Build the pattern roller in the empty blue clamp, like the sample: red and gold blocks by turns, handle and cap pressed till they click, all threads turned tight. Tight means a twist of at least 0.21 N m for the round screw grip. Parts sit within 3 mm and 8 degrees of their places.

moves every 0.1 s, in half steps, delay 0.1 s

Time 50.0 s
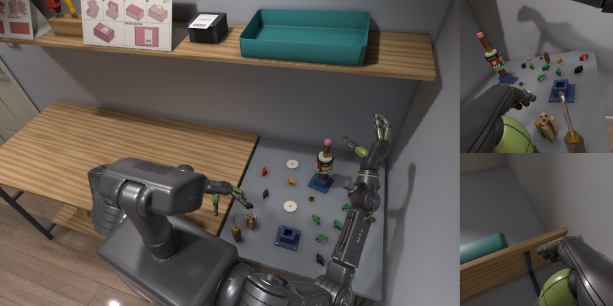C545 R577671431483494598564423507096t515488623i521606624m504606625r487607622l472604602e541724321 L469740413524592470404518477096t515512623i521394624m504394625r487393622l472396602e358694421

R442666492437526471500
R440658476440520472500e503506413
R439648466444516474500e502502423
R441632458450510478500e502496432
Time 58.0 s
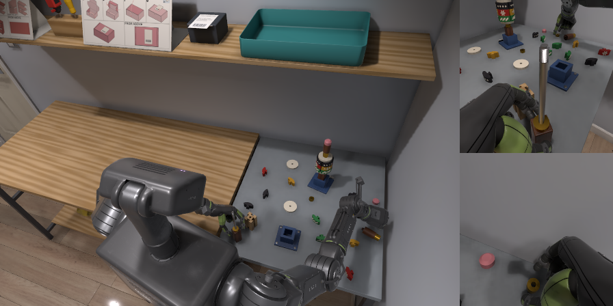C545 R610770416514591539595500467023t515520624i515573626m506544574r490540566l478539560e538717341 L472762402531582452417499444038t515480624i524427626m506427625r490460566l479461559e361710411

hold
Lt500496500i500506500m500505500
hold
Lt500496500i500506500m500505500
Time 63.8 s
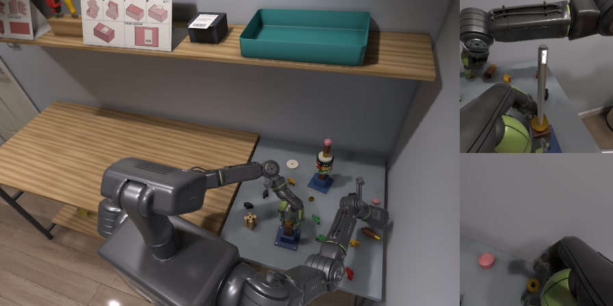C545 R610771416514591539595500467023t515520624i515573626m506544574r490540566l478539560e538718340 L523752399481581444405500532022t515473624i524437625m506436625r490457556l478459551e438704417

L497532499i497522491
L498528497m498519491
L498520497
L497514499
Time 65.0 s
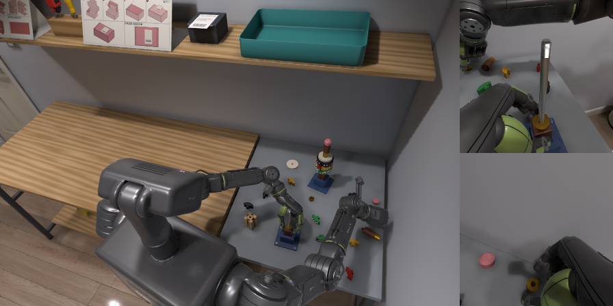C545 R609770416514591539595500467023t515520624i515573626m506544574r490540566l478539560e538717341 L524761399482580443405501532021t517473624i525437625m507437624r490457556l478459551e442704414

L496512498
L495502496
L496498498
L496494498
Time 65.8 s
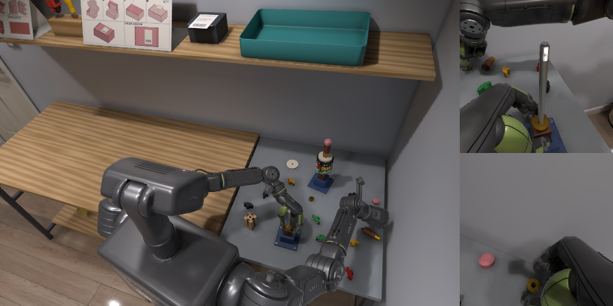C545 R610771416514591539594500467023t515520624i515573626m506544574r490540566l478539560e538718340 L523760399481581444405500531021t516473624i524437625m507436624r490457556l478459551e440704416

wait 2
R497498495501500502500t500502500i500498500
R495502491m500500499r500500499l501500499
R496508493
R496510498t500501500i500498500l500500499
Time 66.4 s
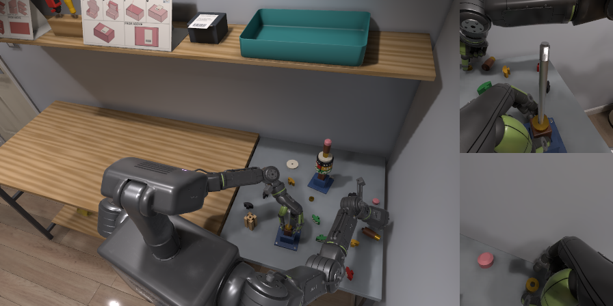C545 R609772416513591539594501467021t515522624i515572626m506544574r490540566l479539559e538718340 L523760399481581444405500531021t516473624i524437625m507436624r490457556l478459551e440704416

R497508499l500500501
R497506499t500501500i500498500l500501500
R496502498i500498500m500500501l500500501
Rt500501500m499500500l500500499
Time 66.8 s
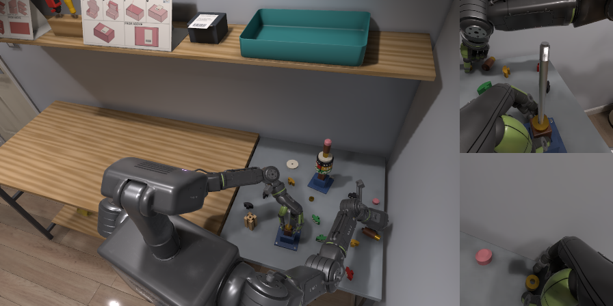C545 R610774416513591539595501467020t515523624i515570626m506544573r490540565l479539559e538718340 L523760399481581444405500531021t516473624i524437625m507436624r490457556l478459551e440704416

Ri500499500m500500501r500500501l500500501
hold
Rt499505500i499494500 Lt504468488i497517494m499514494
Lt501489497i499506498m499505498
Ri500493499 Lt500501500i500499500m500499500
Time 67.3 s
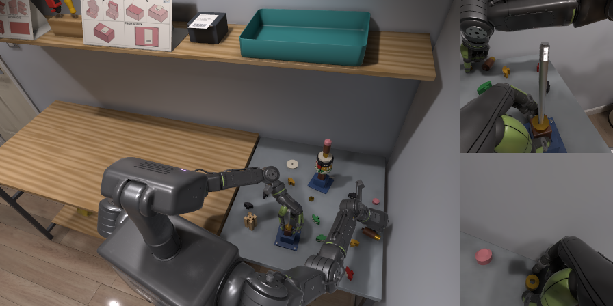C545 R610774415513591539594501467014t515527624i515567626m507544574r490540566l479539560e538718340 L523760399481581444405500531022t516474624i524437625m507436625r490457556l478459551e440704416

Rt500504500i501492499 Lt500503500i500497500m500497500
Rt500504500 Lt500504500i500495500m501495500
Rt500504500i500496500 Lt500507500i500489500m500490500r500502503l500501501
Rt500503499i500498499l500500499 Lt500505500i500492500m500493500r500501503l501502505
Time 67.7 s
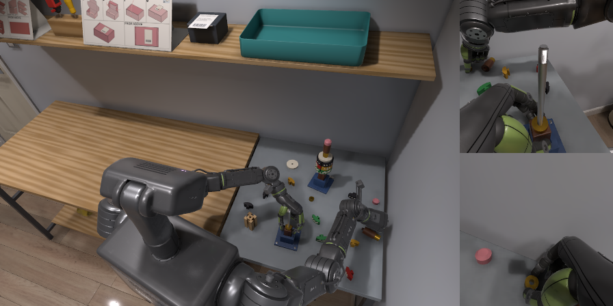C545 R609774415513591539594501467009t515529625i515561626m507544574r490540566l479539560e538718340 L523760399481581444405500532034t515479624i524430626m507430625r490458557l478459551e440704416

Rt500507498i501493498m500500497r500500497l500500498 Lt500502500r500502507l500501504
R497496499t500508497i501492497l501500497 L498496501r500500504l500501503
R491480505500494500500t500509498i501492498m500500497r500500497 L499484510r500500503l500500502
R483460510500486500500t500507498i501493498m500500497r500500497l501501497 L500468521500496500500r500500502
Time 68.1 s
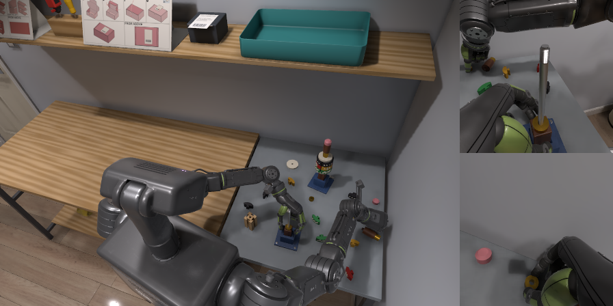C545 R609773416512591539595501469008t515530624i516560625m507544571r490540563l479539557e538719340 L524759400481581444405500532040t515481624i524426625m507426625r490459563l478461556e440703416

R466434513500462500500t501505499i501496499m500500497r500500497 L499446538500488500500r500500502l501500502
R444418511500438500500t501504499m500500497l500500498 L492430555500476500500r500500502
R427412509502424499500r499501498l500500499e529510426 L477430564500458500500l501500502e421480555
R417414508502420499500t500506499i500495499l500500499e536496431 L459438565500442500500r500501501
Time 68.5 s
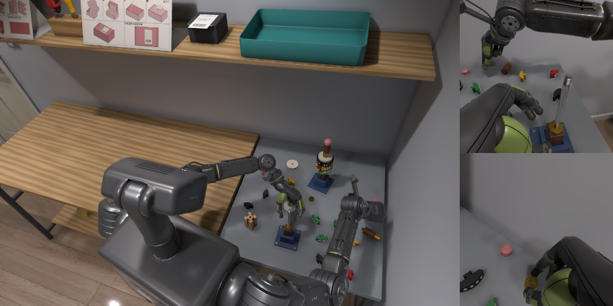C545 R598757418496591541600501508008t515529624i516561625m507544568r490540560l479540555e541722327 L523746411492581442401499513040t515481624i524426625m507426625r490459565l479461558e431699424

R414422503500420500500i500494498m500500499 L441458550500434500500r500501501
R414428499500422500500t501507499i501493498m500500498r500501499l500501499 L430476531500432500500l500500501
R419434496503426501500t501508498i501492497m500500497r500501498l500501498 L423488510497434499500e367502514
R423442494501428502500t501509498r500501498 L419494496497438499500e377516494
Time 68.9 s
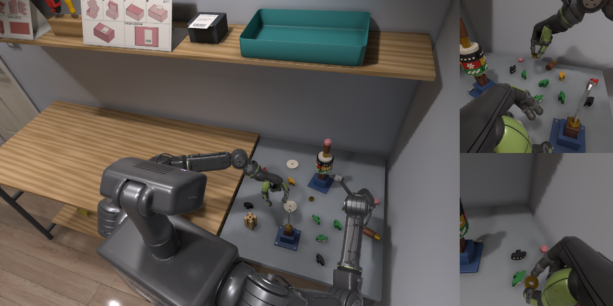C545 R577741418474591532576500565008t515529624i516560625m507544565r490542558l478541553e548719316 L508741419523581446409499459040t515481624i524426625m507426625r490460566l478461560e401698432

R423444491501430502500m500501498r500501498l500500498 L416500486497440499500e389524478
R417442488501424502500m500501498r500501498 L411500482499442498500
R406438485500418500500 L410500480499446498500
R401440480500414500500 L429498485500462500500
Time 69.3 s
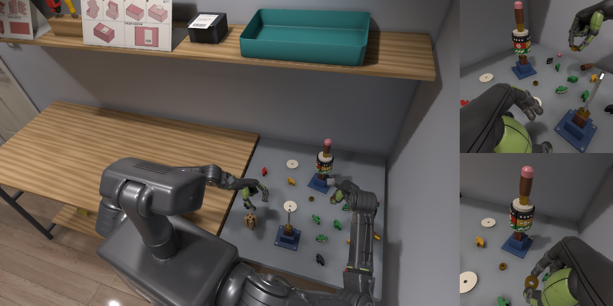C545 R561730415462591515536500593008t515530624i516561625m507545563r490543556l478541551e554713315 L492741417542581459431499428040t515481624i524426625m507426625r490460566l478461560e377704425

R399444477501412502500 L455498494500482500500
R400448474501412502500 L478498499
R401454472501414502500 L493500500
R402460466499416503500
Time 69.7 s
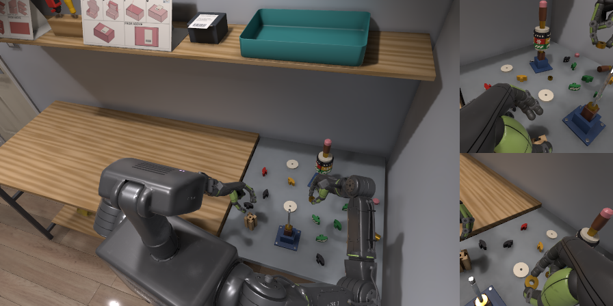C545 R540720409461592490473499596008t515530624i516561625m507545563r490543556l478541551e556708323 L486741416545581462437499423040t515481624i524426625m507426625r490460566l478461560e371704422

R408470465498420501500
R428486470500444500500
R450498480501470502500
R474502487499488503500t501507498i501493498
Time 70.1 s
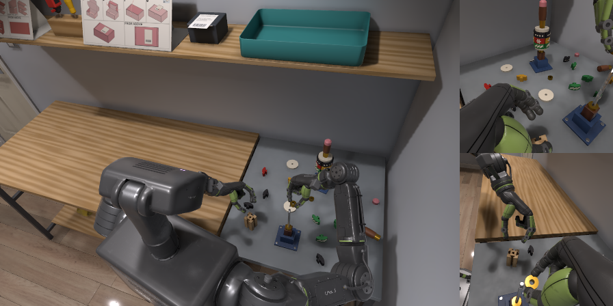C545 R524717402469592475436499577008t515530624i516561625m507545563r490543556l478541551e554707330 L486741416545581462437499423040t515481624i524426625m507426625r490460566l478461560e371704422

Rt501504499i501496499m500500501r500500501
Rm500499503r500499502l501500502
Rr500499503l501499502
Ri500496499m500499503l501499502
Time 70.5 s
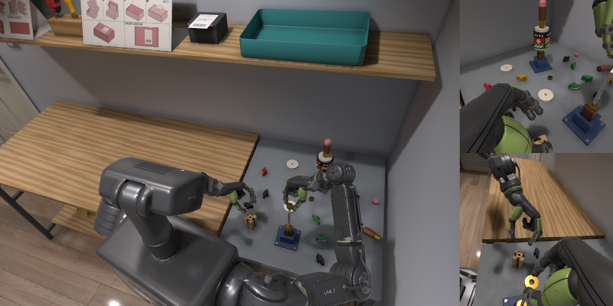C545 R524717402468591474435499576008t515529624i516561625m507544566r490542558l478541553e554708330 L486741416545581462436499423040t515481624i524426625m507426625r490460566l478461560e371704422

hold
R499504498
R499516498497500499500
R499520498496500500500
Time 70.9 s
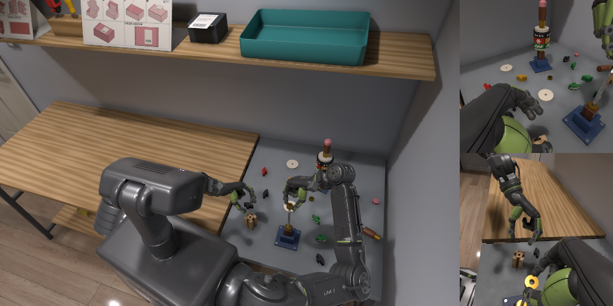C545 R523719402468591473435500576008t515529624i515561625m507544567r490541559l479540554e553708330 L486741416545581462437499423040t515481624i524426625m507426625r490460566l478461560e371704422

R499512498
R499508498
R499508498
R499518498
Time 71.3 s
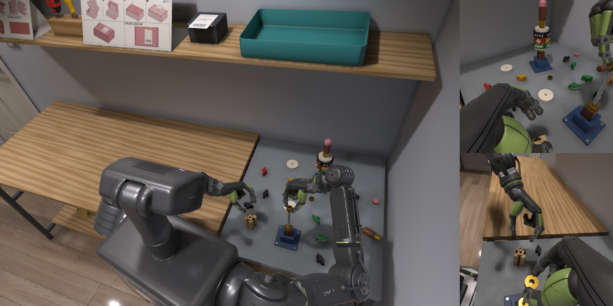C545 R523722402468591472435500576008t516529624i515561625m507544567r490541559l479540554e553709330 L486741416545581462437499423040t515481624i524426625m507426625r490460566l478461560e371704422

R499534498
R499552498
R499566498
R497576499
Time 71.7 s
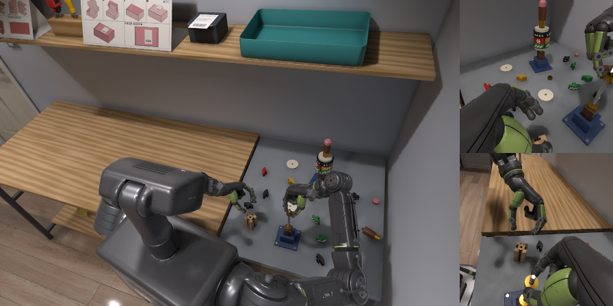C545 R524733402468591472435500576008t516529624i515561625m507544567r490541559l479540554e551713327 L486741416545581462437499423040t515481624i524426625m507426625r490460566l478461560e371704422

R497576499
R499570498
R499560498
R499540498
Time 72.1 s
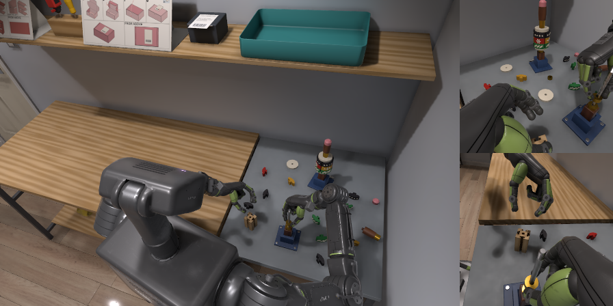C545 R524748402468591472435500576008t516529624i515561625m507544567r490541559l479540554e547717325 L486741416545581462437499423040t515481624i524426625m507426625r490460566l478461560e371704422

R499516498
Rt499505499m499500501r500500501l500500501
hold
hold
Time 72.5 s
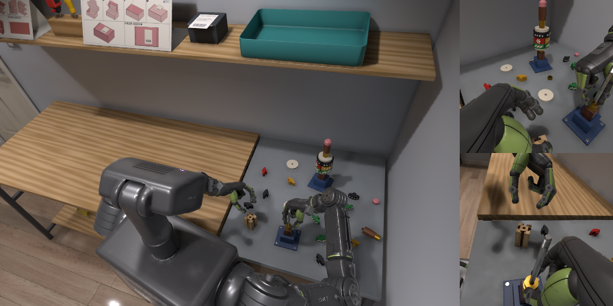C545 R523751402468591472435500576008t515529624i515561625m506543568r490541560l478540555e547718325 L486741416545581462437499423040t515481624i524426625m507426625r490460566l478461560e371704422

Li500498500m499500500
Lt500507501i498491501m499509496
Lt499518501i495480501m498522480
Lt500526499i493475499m500528461
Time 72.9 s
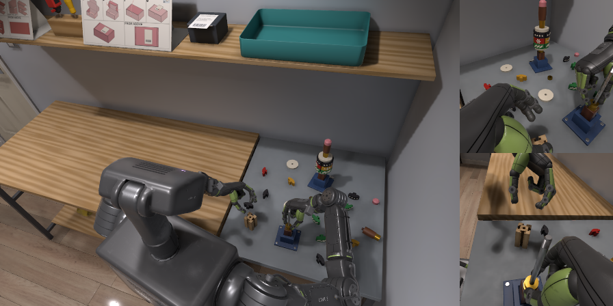C545 R523751402468591472435500576008t515529624i515561625m506543568r490541560l478540555e547718325 L486741416545581462437499423047t515489625i522415627m505438617r490460566l478461560e371704422

Lt500523498i494479497m501519458
Li496489497m501506474
Lm500501490
Lm500500496
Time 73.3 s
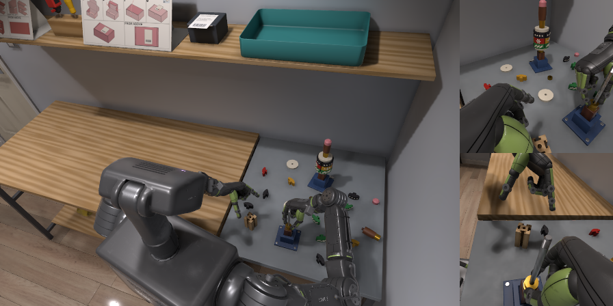C545 R523751402468591472435500576008t515529624i515561625m506543568r490541560l478540555e547718325 L486741416545581462437499423071t515512623i515394624m506456576r490460566l478461560e371704422

Lt500501500
Rt500502500i500498500 Lt500484501i500511502
Rt500499500i500499500 Lt500487502
R500496500500502500500t500498500i500502500 Lt501487501i500515501
Rt500496500i500504500 Li500511500
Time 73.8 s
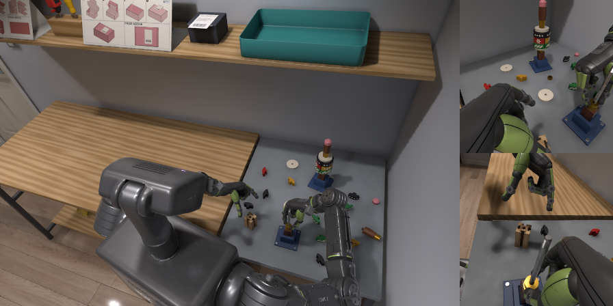C545 R523751402468591472435500576010t515528625i515562626m506543568r490541560l478540555e547718325 L486741416545581462437499423054t515500625i515405626m506456574r490460566l478461560e371704422

R504496507t500490500i500512500m500500502r500500501l500500501 L499506498i500510500
R510496522t500480500i499522500m500499503r500499503l500500502 L498522497t500498498i500504500
R520504546502510499500t500479500i499523500m500499503r500498503 L499544494t499492499i499504500
R526518570502526499500i500516500m500500504r500499503l500500502 L498564497t500496500i500505500
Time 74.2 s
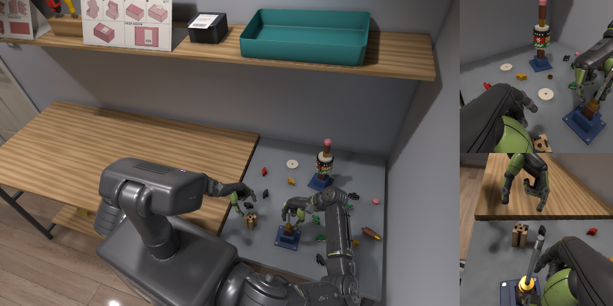C545 R525750405468591473437500577033t515513625i515579626m506543570r490541562l478540556e546716329 L486744416545581462436499423043t516494625i515416626m506456574r490460566l478461560e371706421

R526534586502540499500m500501503r500500502 L499566498t501480498i502523496m500500498r500500498l501500498
R520546595502548499500r500500502l500500502 L500550500t500494500i500505500m500501500r500500499l501500500e504516491
R513554592503550498500 L500528500t499501500i499494500m500500501r500500501
R506558584502546496500r500500501 L500510500r500500501l500500501
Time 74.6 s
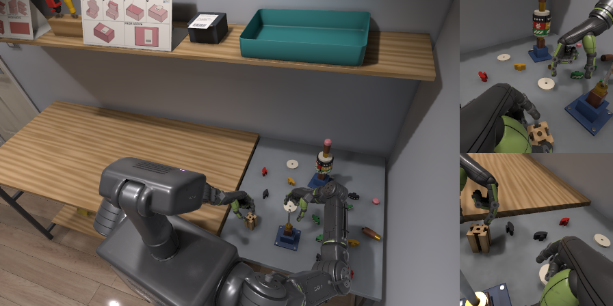C545 R530759425461591484462500593049t515503625i515590626m506544574r490540565l478540558e541716340 L486757416545581462436499423024t516481624i516428625m506457573r490460565l479461559e372710418

R500554564501534497500t500501500l501499501 L499502498i500494500
R499544538502518499500 Li500498500
R500528516
R500512504
